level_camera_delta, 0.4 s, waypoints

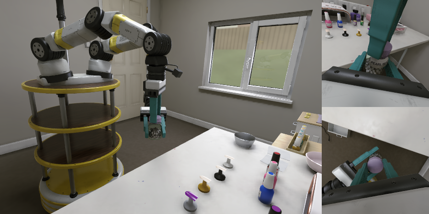R -13 222 625, 0 100 0, -23 0 -97, 44. L -11 283 607, 11 34 -93, -99 0 -12, 53. Camera 337, 1 28 96, 100 -4 0

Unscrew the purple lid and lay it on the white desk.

R500500500500484500490 L500500499500500500490
